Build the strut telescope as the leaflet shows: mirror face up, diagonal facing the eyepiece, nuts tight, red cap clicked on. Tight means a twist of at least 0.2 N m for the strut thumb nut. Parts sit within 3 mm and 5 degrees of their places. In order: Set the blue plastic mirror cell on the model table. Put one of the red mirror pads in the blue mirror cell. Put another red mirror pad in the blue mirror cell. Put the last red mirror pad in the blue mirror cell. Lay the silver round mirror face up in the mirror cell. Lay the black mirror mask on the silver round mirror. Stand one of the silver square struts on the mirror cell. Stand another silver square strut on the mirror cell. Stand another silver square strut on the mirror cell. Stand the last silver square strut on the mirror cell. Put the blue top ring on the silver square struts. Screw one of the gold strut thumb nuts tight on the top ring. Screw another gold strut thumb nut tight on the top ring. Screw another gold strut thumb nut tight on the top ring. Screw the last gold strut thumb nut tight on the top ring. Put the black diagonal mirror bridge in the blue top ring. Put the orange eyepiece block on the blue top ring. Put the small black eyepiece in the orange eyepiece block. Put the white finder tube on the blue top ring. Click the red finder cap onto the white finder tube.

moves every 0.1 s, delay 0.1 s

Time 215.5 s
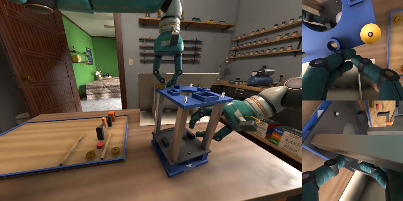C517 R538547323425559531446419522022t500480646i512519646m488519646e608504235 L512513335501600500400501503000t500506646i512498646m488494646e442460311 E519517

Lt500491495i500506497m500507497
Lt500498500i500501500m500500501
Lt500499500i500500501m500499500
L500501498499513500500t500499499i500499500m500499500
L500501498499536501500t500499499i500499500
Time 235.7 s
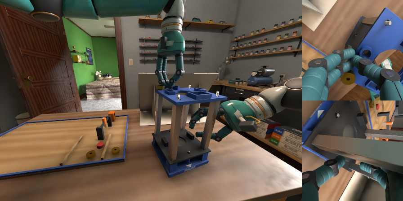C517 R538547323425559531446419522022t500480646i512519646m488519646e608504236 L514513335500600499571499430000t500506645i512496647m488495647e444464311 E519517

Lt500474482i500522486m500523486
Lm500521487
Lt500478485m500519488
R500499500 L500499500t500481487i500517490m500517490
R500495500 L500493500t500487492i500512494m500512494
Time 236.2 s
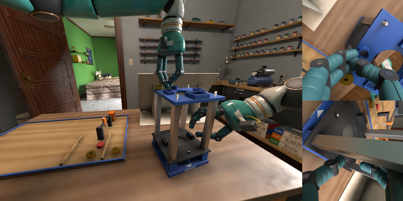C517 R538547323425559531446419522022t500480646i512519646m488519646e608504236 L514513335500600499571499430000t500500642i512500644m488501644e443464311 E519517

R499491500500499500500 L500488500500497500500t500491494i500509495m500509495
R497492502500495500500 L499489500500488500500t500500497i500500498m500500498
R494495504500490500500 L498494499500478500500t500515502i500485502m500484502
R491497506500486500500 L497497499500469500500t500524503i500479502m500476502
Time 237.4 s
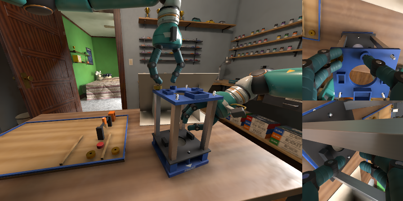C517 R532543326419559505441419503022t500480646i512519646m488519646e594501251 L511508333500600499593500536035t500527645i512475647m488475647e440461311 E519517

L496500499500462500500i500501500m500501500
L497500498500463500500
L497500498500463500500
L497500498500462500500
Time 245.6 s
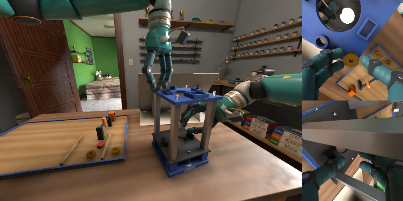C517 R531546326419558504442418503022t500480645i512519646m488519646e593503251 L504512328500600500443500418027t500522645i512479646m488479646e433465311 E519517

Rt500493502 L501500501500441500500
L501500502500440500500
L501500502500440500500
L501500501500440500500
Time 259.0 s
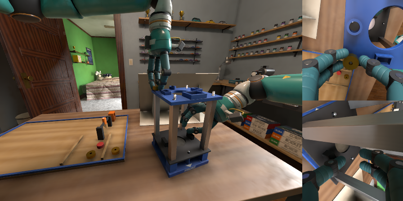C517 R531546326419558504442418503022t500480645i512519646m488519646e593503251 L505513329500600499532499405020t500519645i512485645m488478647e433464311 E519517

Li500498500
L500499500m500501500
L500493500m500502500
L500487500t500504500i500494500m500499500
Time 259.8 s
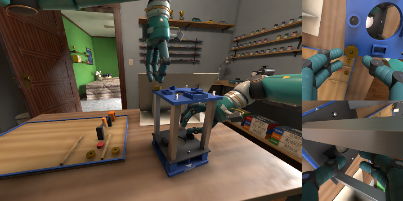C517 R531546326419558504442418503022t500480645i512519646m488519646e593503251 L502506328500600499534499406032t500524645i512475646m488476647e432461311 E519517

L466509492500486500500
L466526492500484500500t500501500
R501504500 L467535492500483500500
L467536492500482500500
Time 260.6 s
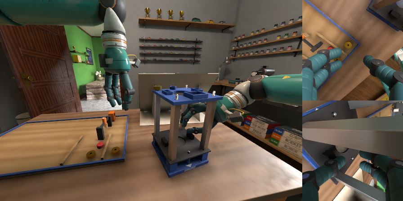C517 R531546326419558504442418503022t500480645i512519646m488519646e593503251 L474527321500600499574499433034t500526646i512475646m488475647e403468304 E519517

L467536492500483500500e472505483
Rt500493502 L467537492500483500500
L468536492499484500500
L471533493499486500500
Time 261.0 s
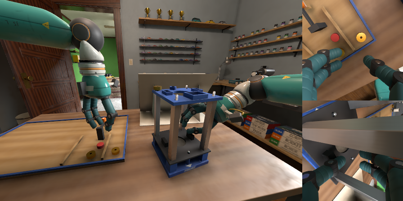C517 R533547328418558503442418502022t500480645i512519646m488519646e595503254 L461543318501600500590499456034t500526646i512475646m488475647e392472296 E519517

L476527494500489500500
L483520496500492500500
L491511498
L497504499500499501500
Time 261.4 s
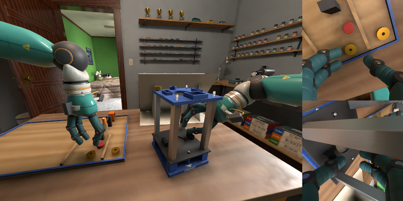C517 R533547328419558503442418502021t500481645i512519646m488519646e595503254 L452554315501600499595499470034t500526646i512475646m488475647e385474290 E519517

hold
hold
L500509501500499500500
L499519501
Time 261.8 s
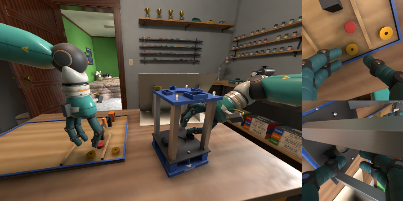C517 R533547328418558503442418502021t500481645i512519646m488519646e595503254 L451554315500600499596500471034t500526646i512475646m488475647e384474290 E519517

Rt500492502 L499521500
L499519500
L500517500
L500515500
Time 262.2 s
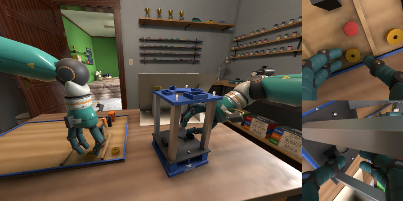C517 R533547328419558503442418502021t500481645i512519646m488519646e595503254 L451563315500600499596500472034t500526646i512475646m488475647e385478290 E519517

L500509500
L500504501
hold
L500501500
Lt500496500i500504500m500504500
Lt500495500i500505500m500505500
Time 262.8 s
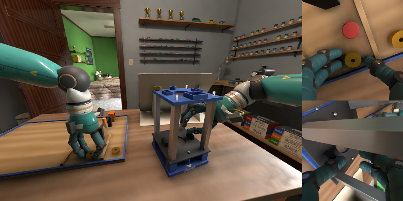C517 R533547328419558503442418502021t500481645i512519646m488519646e595503254 L451566315500600499596500471034t500526646i512475646m488475647e386481291 E519517

Lt500495500
Rt500491502 Lt500495500i500505500m500505500
Lt500495500i500505500m500505500
Lt500495500i500505500m500505500
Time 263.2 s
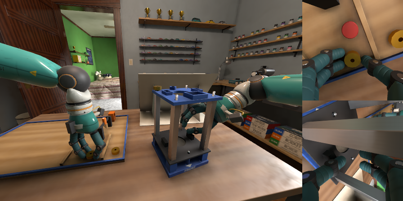C517 R533547328418558503442418502021t500481645i512519646m488519646e595503254 L451566315500600499596499471025t500522646i512480646m488480647e386481291 E519517

Lt500494500i500505500m500505500
Lt500498500i500501500m500501500
Lt500487494i500509496m500509496
Lt500475488i500518492m500518492
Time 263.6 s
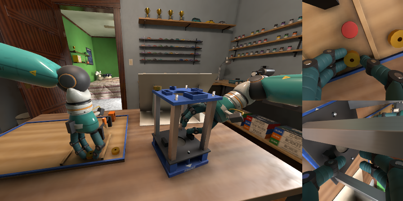C517 R533547328418558503442418502022t500480645i512519646m488519646e595503254 L451566315501600499596499471020t500520646i512482647m488483647e386481291 E519517

Lt500468481i500525488m500524488
Lt500470483
Lt500475487i500521491m500518492
Lt500478490i500521492m500513495
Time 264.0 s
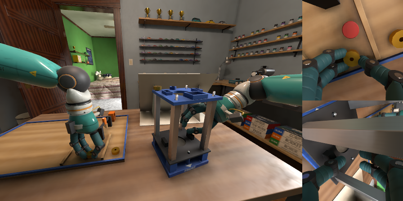C517 R533547328418558503442418502022t500480645i512519646m488519646e595503254 L451566315500600499596500472014t500516644i512483646m488488644e386481291 E519517

Li500523491m500506499
L500499501t500478490i500526489m500503500
L500493501t500475487i500528487m500506498
L502486501500499499500t500477488
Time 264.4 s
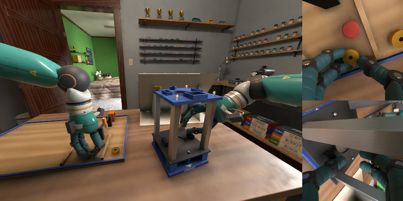C517 R533547328418558503442418502022t500480645i512519646m488519646e595503254 L451566315500600499596500472011t500514644i512480647m488493644e386481291 E519517

L506480502500495499500t500482492i500525489m500503499
L512476504500491500500
L521470507500484500500e513491511
L528464508500479500500e519491515
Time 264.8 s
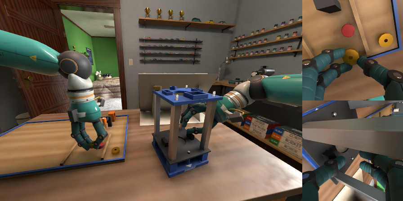C517 R533546328419558503442418502022t500480645i512519646m488519646e595503254 L454556316501600499598499481011t500514644i512481647m488493644e386477291 E519517

L531460510500476500500e522491517
L532459510500474500500t500480490i500527488
L532459510499471500500
L531460509499468500500t500477488i500529486m500506498
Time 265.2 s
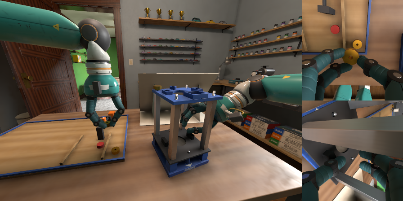C517 R531546327419558504442418503022t500480645i512519646m488519646e593503251 L466538320501600500599499517011t500514644i512481647m488493644e393473299 E519517

L530461509500465500500t500475486i500531484m500508497
L530462509500463501500t500474485i500533483m500509496
L529463509500462501500t500473485i500534483m500510496
L529463509500462500500m500509496
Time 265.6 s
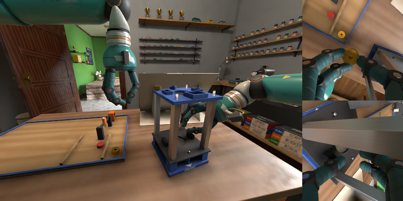C517 R531546326419558504442418503022t500480645i512519646m488519646e593503251 L479522324500600499576501565010t500514644i512481647m488493644e405468305 E519517

L529462509500462499500
L529463509500463500500
Rt500492503 L529463509500463500500
L530465509500462500500e534477502
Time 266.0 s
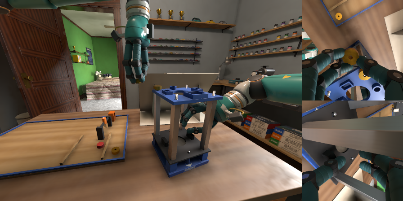C517 R531546326419558504442418503022t500480645i512519646m488519646e593503251 L492505327500600499530501595010t500514644i512481647m488493644e419461309 E519517

L534475511500462500500
Rt500492502 L538489512501463500500i500535481m500508497
L542508513500464500500
L544518514500466500500
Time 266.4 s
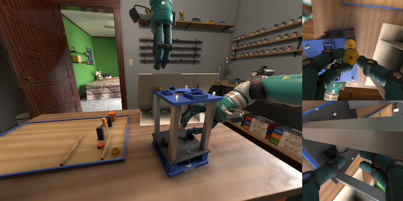C517 R533547329418558503442418502021t500480646i512519646m488519646e595503254 L508498333500600499472501596010t500514644i512481647m488493644e437455310 E519517

L543522513501468500500
L540521512501471500500
L533517510501477500500
L524513508501483499500
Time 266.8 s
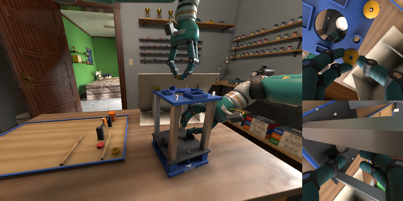C517 R533547328419558503442418502021t500481646i512519646m488519646e595503254 L526506339499600499432500574010t500514644i512481647m488493644e458458309 E519517

Rt500491501 L513507505501490499500
Lt500476487i500534482m500505498
Lt500481491i500530485m500500501
Lt500482492i500529486
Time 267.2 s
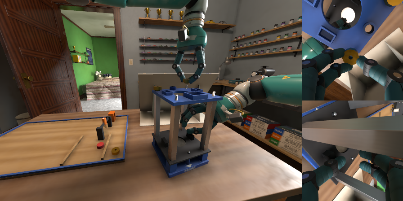C517 R533547328419558503442418502022t500480645i512519646m488519646e595503254 L531509340500600499424500565010t500514644i512481647m488493644e466459307 E519517

hold
L501501502
L502500504
L502500503500501500500
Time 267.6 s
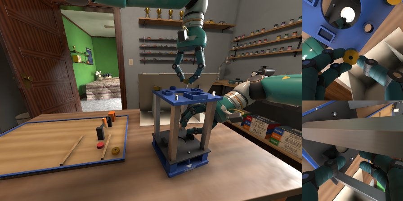C517 R533547328418558503442418502022t500480645i512519646m488519646e595503254 L531509341500600500424500565011t500515644i512481647m488492645e466459307 E519517

hold
Rt500492503
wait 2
L501504501
Rt500492502 L501508501
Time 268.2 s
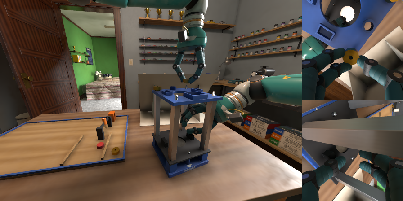C517 R533547328418558503442418502022t500480645i512519646m488519646e595503254 L532509341500600500424500565011t500515644i512481647m488492645e466459307 E519517

L500509500
L500506500
L500503501i500529485
hold
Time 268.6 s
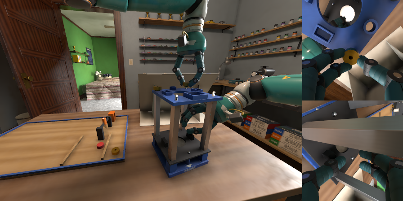C517 R533547328418558503442418502022t500480645i512519646m488519646e595503254 L532512341500600500424500565011t500515644i512481647m488492645e466461307 E519517

hold
hold
L501502500
L501503500500503500500
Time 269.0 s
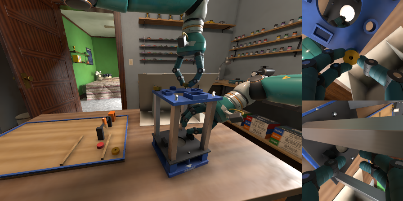C517 R533547328419558503442418502022t500480645i512519646m488519646e595503254 L532512341500600500424500565011t500515644i512481647m488492645e466461307 E519517

L501503500500522500500i500529485m500499500
L502501500500544500500
L502501499500554500500
L502501499500555500500t500479490i500530485m500500501
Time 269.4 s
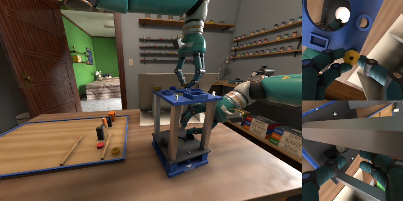C517 R533547328419558503442418502022t500480645i512519646m488519646e595503254 L532513341500600500450501586011t500515645i512482646m488493645e467462307 E519517

L501501498500555500500t500480491i500529486m500499501
L501501498500555500500t500477489i500531484m500501500
L501501498500556500500t500478489i500530484
L500501498500556500500t500477489i500531484
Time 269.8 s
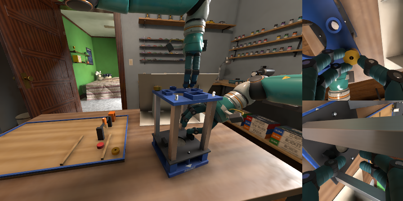C517 R533547328418558503442418502022t500480645i512519646m488519646e595503254 L533513340500600499529501596011t500515645i512482646m488493645e467462307 E519517

Rt500492501 L499501498501555500500t500478489i500530484
L499501498501555500500t500480491i500529486m500498501
L499501499500555500500
L498501499500555500500
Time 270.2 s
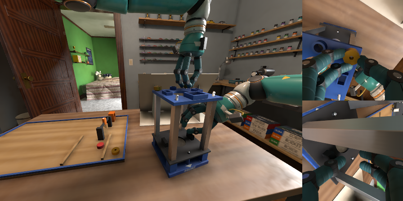C517 R533547328419558503442418502022t500480645i512519646m488519646e595503254 L532513339500600500590500543011t500515645i512482646m488493645e466462307 E519517

L498501499500556500500t500477489i500531484m500501500
Rt500492502 L498501500500556500500t500474486i500533482m500503499
L498501501499556500500t500472484i500535480m500506498
L498501501499555500500m500505498
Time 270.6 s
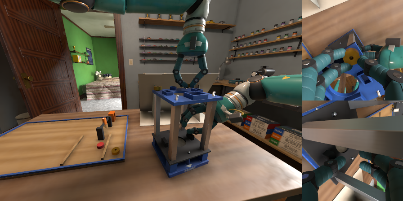C517 R533547328418558503442418502022t500480645i512519646m488519646e595503254 L531513339500600500593500463011t500515645i512482646m488493645e464462308 E519517

Rt500493503 L498501501500555500500
L499501502500556500500
L499501503500556500500t500474487i500534482m500502500
L499501503500555500500t500479490i500530484m500497501
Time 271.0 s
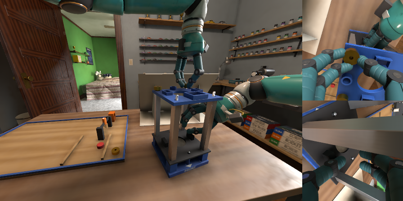C517 R533547328419558503442418502021t500481645i512519646m488519646e595503254 L530513339500600500536500407010t500515644i512482646m488494644e463462308 E519517

Rt500492502 L499501503499555500500t500476488i500532482m500500501
L500501503499555500500t500481491i500526488m500502500
L501501503500555500500t500493498i500510497m500501500
L501501502500552500500t500501500i500499500m500499500
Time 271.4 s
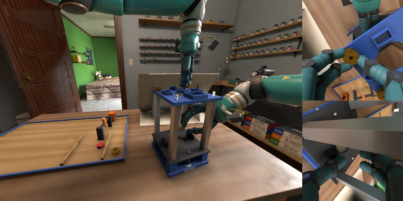C517 R533547328419558503442418502021t500481645i512519646m488519646e595503254 L530513340500600499456499410011t500515645i512481646m488493645e463463308 E519517

L501501501500532500500t500502500i500498500m500498500
L501501501500512500500t500503499i500498500m500496500
Lt500504500i500497500m500494501
Lt500506500i500496500m500485501
